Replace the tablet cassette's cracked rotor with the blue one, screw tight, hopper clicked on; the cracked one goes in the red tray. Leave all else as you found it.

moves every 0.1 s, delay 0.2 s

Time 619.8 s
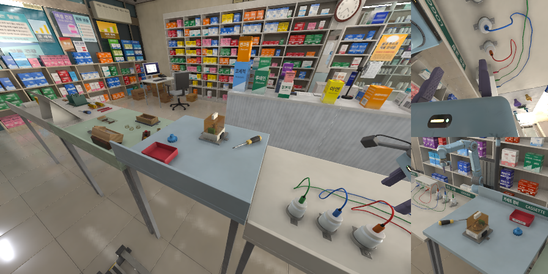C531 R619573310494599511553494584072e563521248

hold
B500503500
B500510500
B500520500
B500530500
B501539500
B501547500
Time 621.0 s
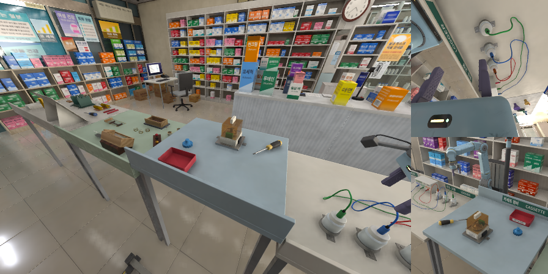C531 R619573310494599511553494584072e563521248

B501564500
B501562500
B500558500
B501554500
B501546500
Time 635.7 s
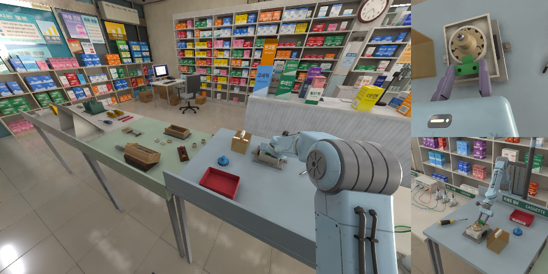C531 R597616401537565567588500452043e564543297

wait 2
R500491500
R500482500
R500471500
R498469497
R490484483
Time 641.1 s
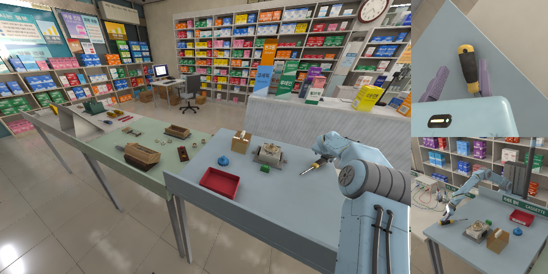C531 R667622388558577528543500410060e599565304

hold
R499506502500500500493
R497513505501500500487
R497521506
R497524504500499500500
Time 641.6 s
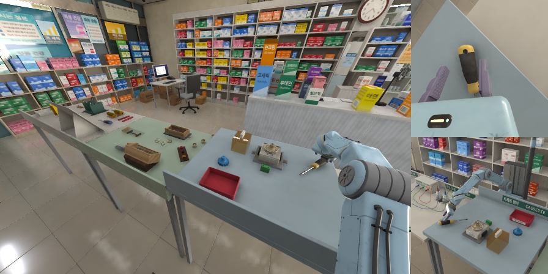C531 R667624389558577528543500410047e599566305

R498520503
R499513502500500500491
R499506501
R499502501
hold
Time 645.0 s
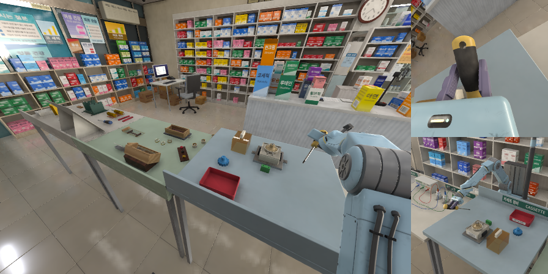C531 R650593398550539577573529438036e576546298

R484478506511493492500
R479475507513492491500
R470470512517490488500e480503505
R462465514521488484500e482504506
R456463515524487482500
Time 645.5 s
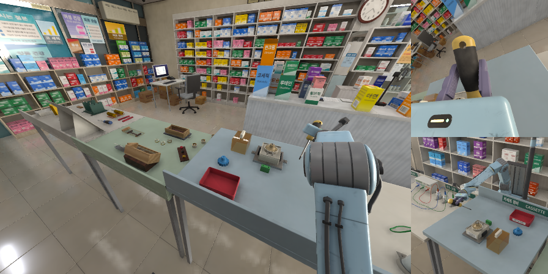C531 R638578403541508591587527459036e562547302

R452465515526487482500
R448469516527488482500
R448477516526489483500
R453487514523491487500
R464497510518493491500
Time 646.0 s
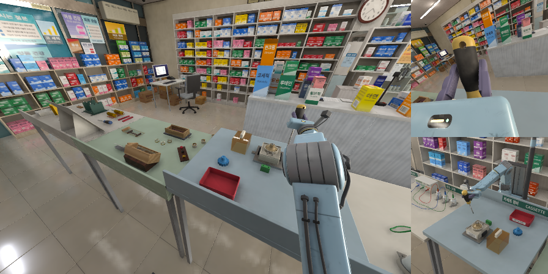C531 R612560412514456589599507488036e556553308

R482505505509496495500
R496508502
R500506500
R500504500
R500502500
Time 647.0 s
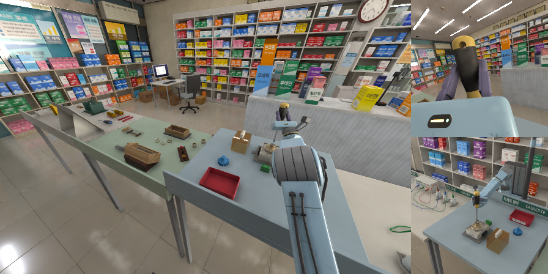C531 R602563414508441580599500489036e555558313

R500502497500521501500
R500503496500523501500
R500503496500523501500
R500504497500519501500
R500506498500515500500
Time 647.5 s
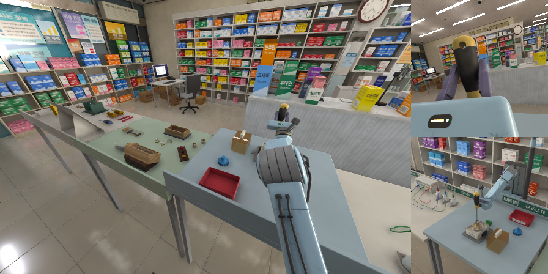C531 R602564412539441571588500452036e544559313

R500507499500509500500
R499506500500501500500
R500504502500492500500
R501503503500485500500
R500503504499481499500
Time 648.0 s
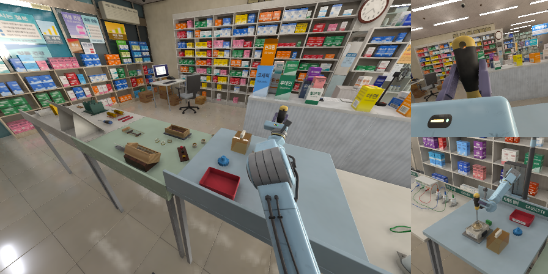C531 R603566412542441569586501449036e542561315

R499503504499482499500
R499503503499489499500
hold
hold
hold
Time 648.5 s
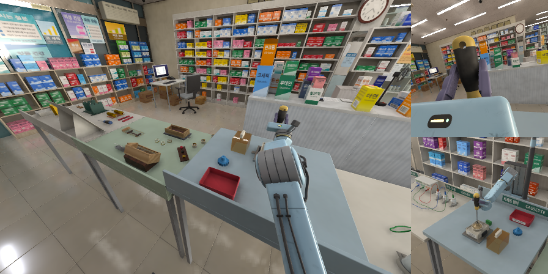C531 R602566413528441576594501466036e547560314

R499503503500490499500
R499503504500482499500
R499503504500479499500
R498503504499480499500
R498503503499488499500
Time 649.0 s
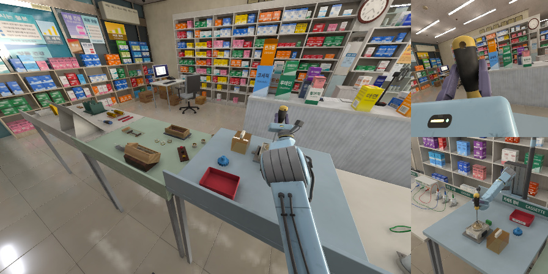C531 R602566414512441580599501485036e552560315

R499503502500495499500
hold
R500503501
R500501501
R500492501
R503484499498501500500
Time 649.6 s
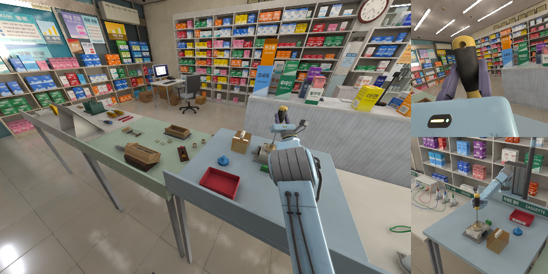C531 R602566415503441581600500496036e555561315

R520487494490506505500
R539499488481511511500
R549514485476514515500
R552524483474516518500
R551532483474516520500
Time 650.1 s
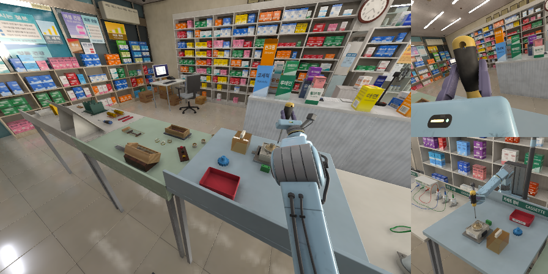C531 R616564411521463590598511481036e554553308

R548535484475516521500
R545538485477515520500
R541540485478515520500
R535538486480514518500
R530534488483512515500
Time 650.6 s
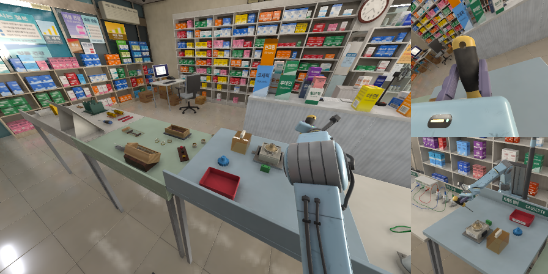C531 R639582403549512586582527449036e561548303

R526532489485510513500
R526537489483511512500
R528544488480512513500e547516500
R527551488479511512500e539526510
R524555489478510510500
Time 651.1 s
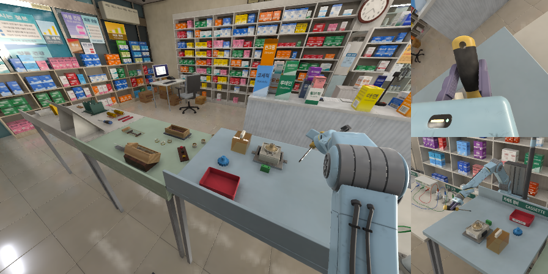C531 R656604396558556559557524422036e584551300

R518550492480509506500
R513542494483507503500
R507532496489504501500
R503522498
R500514499
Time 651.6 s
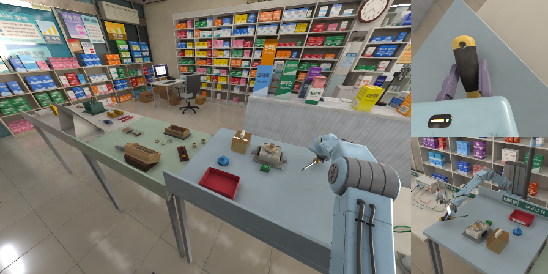C531 R666627391557576530544502410036e594568309

R499510500
R499505500
hold
hold
R500500500500500500511
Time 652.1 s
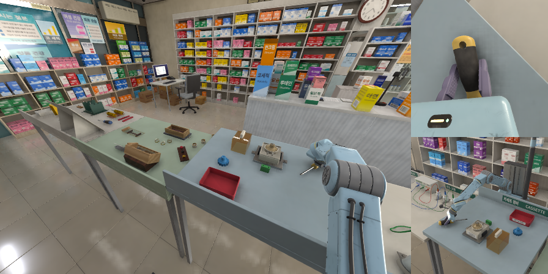C531 R666633391558576529544501410036e594569311

hold
R500500499
R501500498
hold
hold
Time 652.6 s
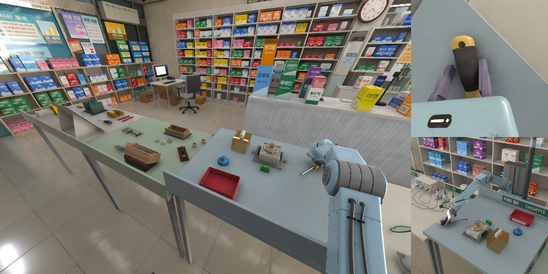C531 R666633390558576529544501410047e594569310

hold
R500493500
R500485500
R500477500
R497473500501499500497
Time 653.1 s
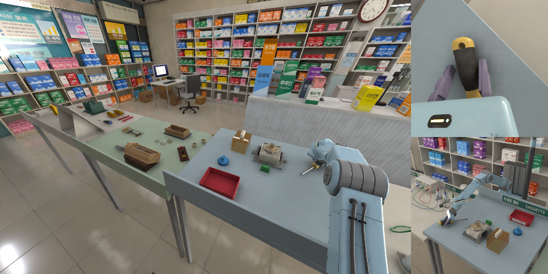C531 R666629391558576529544501410047e594568310

R485469504506493499500
R471467509511487498500
R458468514515481497494
R452472517517477495491
R451478516518476494500
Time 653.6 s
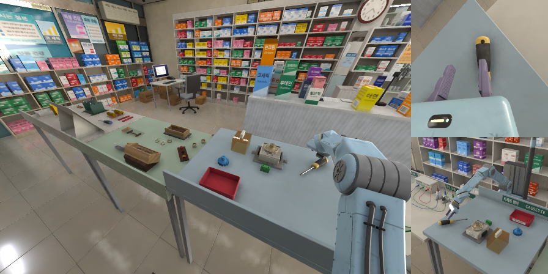C531 R654613395553569550560512421041e590554301

R450483516518475494500
R451488516517474493500
R452490517517473491500
R451492517517472490500e500501501
R448495518518470488500e508507505
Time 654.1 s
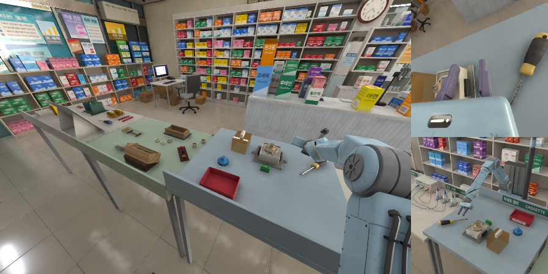C531 R628604404526540588591521463038e582545294

R448498517519470487500e512513510
R452503516517472487500e513517514
R464508512513478489500e512518515
R481510507507488494500e509514511
R495509503502496498500
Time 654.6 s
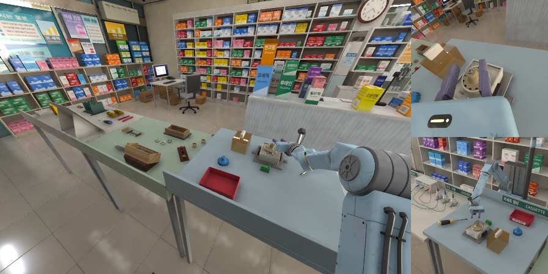C531 R602603412483510598599502516038e587551299

R500506500
R501505500
hold
hold
R500500501
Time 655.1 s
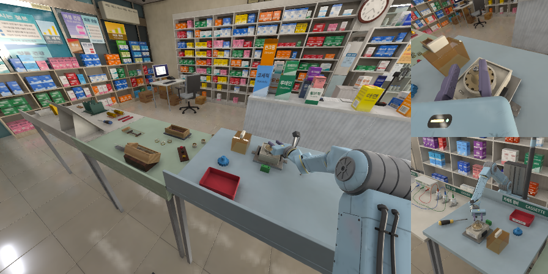C531 R600607412480508598598500520038e588554301

R499503502
R498506503
R497507503
R497506503
hold
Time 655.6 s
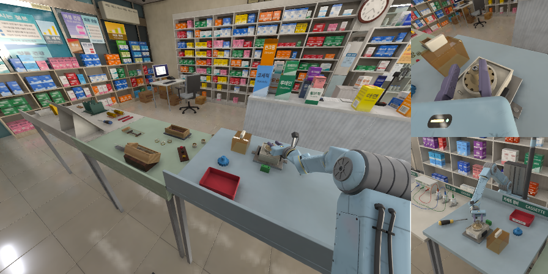C531 R600609414480508598598500520038e588555302

hold
hold
R500501500
R500502500
hold
hold
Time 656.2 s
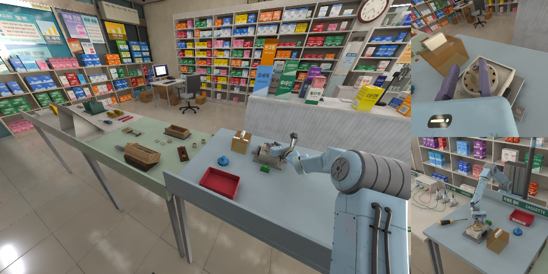C531 R599610414480508598598500520038e588556303

R500501500
R500502500
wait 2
R496500499
R493499500
R493498507
R493498514
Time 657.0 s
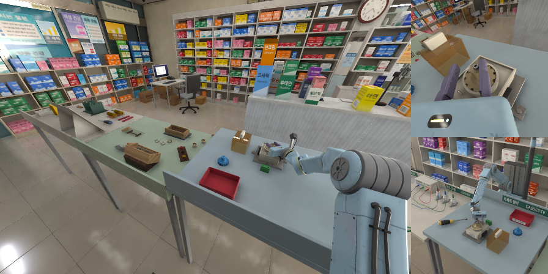C531 R598610414481508598598500519038e587555303

R498499514
R503500507
R506499494
R506500483
R499499487
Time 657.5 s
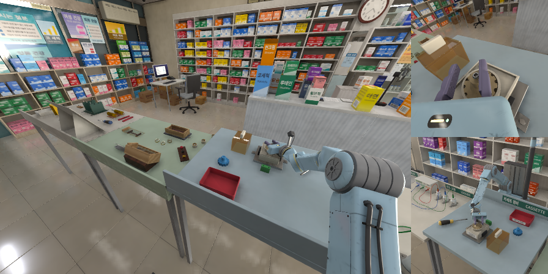C531 R599609416480508598598500520038e588557304

R492500498
R491501509
R493500514500500499500
R498500514
R503500508
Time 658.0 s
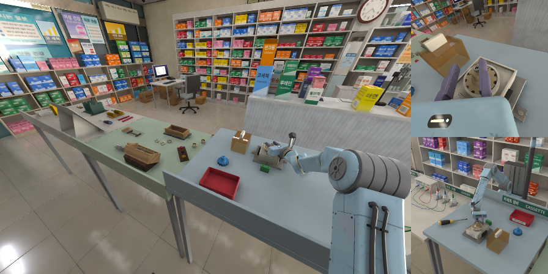C531 R598609417481509598598499519038e586556304

R506500494
R506500483
R499499487
R493500498
R491501509
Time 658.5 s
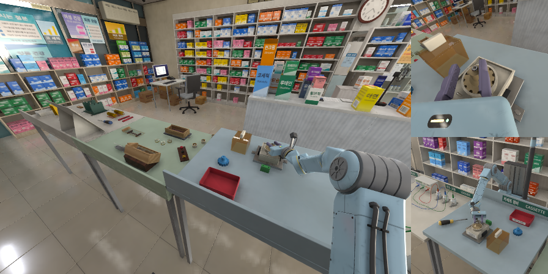C531 R599609414481508598598499519038e587555303

R493501514
R498501514
R503501508
R506500494
R506500483
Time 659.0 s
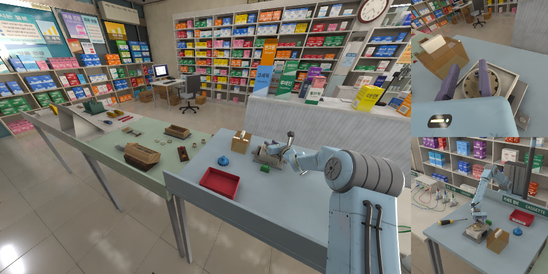C531 R599609418481508598598499519038e587557305

R499499486
R493500498
R491501509
R493500515
R497500514
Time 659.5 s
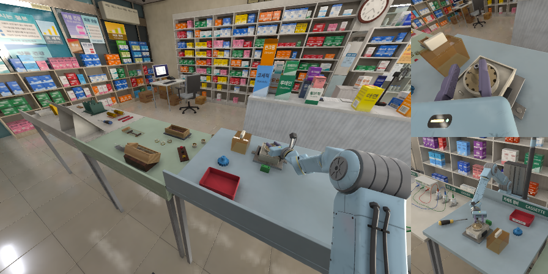C531 R598609415481508598598499519038e586555303

R503500507
R506500494
R506500484
R499499487
R493500497
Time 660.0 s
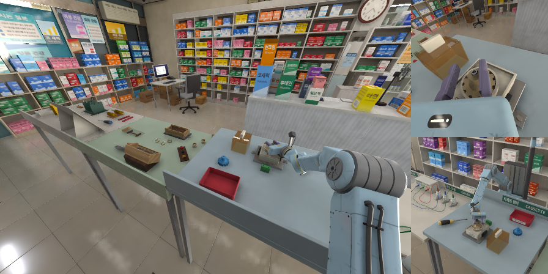C531 R599609415481508598598499519038e587556303

R491501508
R493501515
R497501515
R503501508
R506500494
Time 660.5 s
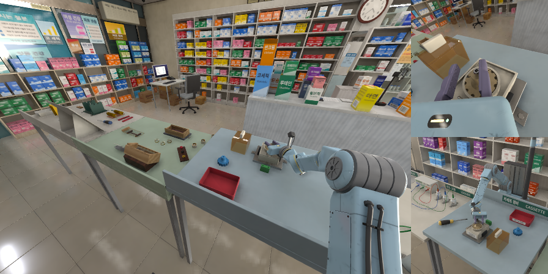C531 R598609418481509598598499519038e586557305

R506500483
R499499486e504492491
R493500497
R492501509
R493500515
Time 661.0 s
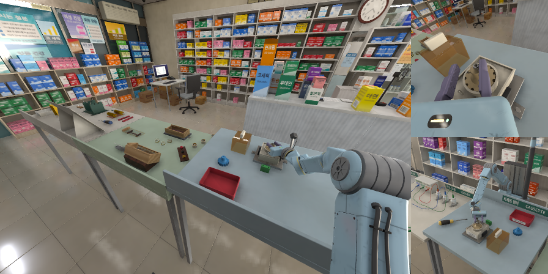C531 R599609414481508598598499519038e587555302

R497500514
R503500507
R506500494
R506500484
R499499487
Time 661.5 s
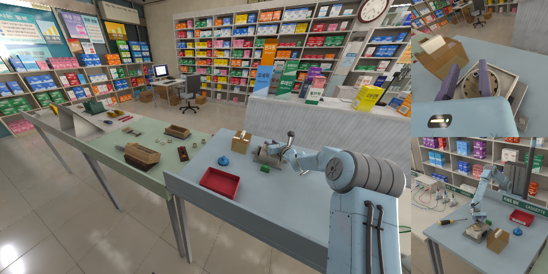C531 R599610416481509598598499519038e588557304

R492500497
R491501509
R493500515
R497500515
R503501507
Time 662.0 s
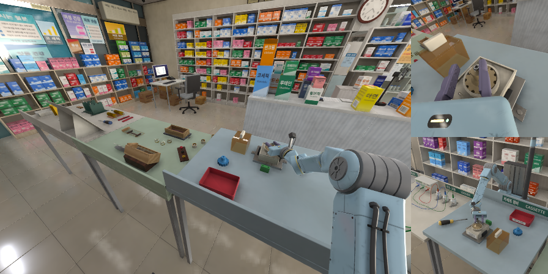C531 R598609416481508598598499519038e586556304

R506500494
R506500483
R499499487
R493500497
R491501509
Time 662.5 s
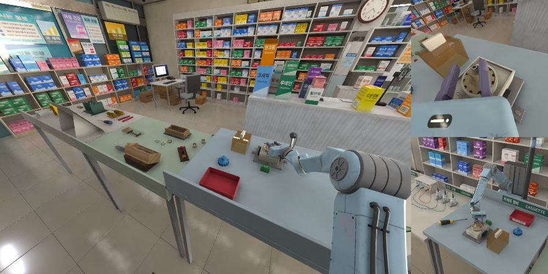C531 R599609414481508598598499519038e588555303

R493501515
R497501514
R503500507
R506500494
R506500484
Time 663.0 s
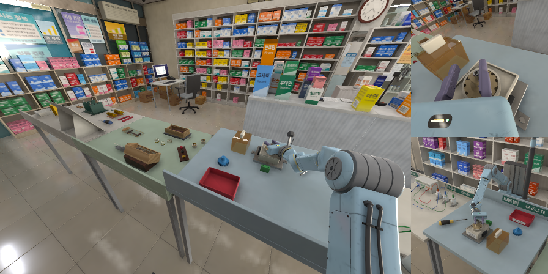C531 R598609418481508598598499519038e587557305

R499499487
R493500497
R491501508
R493501514
R497500514
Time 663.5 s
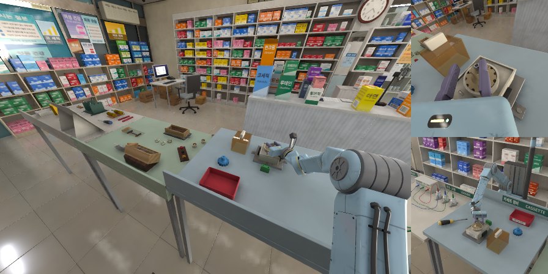C531 R598609415481508598598499519038e586555303

R503501508
R506500495
R506500484
R499499486
R493500497
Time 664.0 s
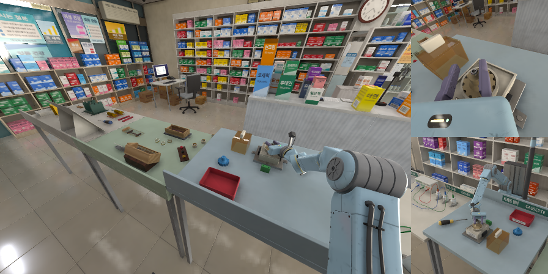C531 R600609414481508598598499519038e587556303

R491501509
R493500515
R497500514
R503501508
R506500494
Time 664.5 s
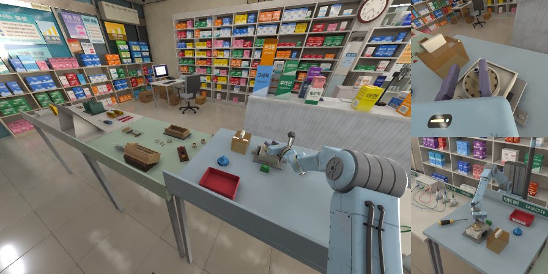C531 R598609418481509598598499519038e586557305

R507500483
R504499486
R501500496
hold
hold
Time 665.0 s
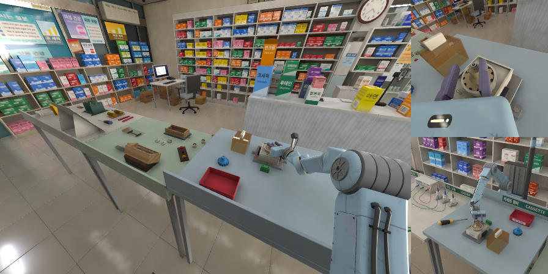C531 R600609413481508598598499519038e588555302

R495500500
R491500502
R491500508
R493499515e501508506
R497500514e504509506
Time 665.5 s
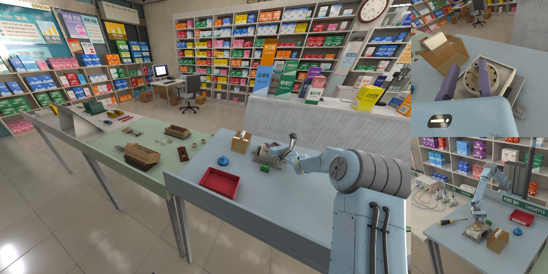C531 R598609415481509598598499519038e586555303

R503500507
R506500494
R507500484
R499499487
R492499497
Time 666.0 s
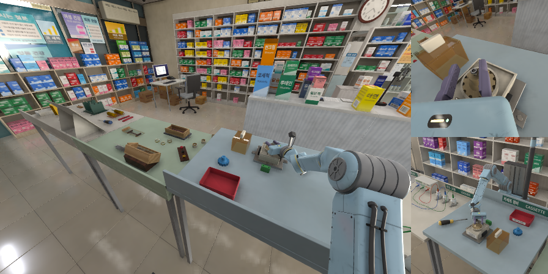C531 R600609414481508598598499519038e588556303

R491501508
R493500515
R497500515
R503501509
R504500504
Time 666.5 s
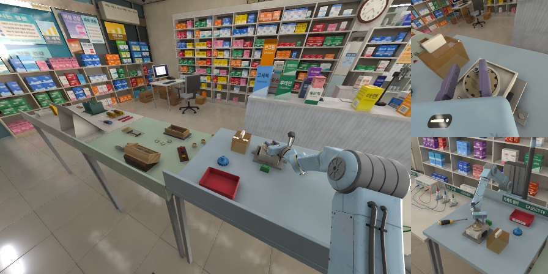C531 R598609418481509598598499519038e587557304

hold
hold
hold
R502501491
R503501482
R498500486
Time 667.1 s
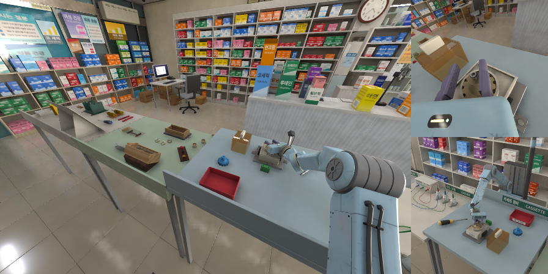C531 R599609418481508598598499519038e588557304

R492500497
R491501509
R493501515
R497501515
R503501507
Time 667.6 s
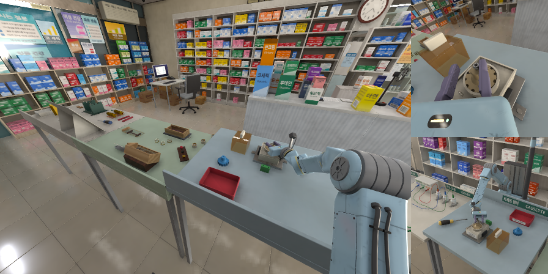C531 R598609416481508598598499519038e587556304

R506500493
R506500483
R499499487
R492499497
R491501509
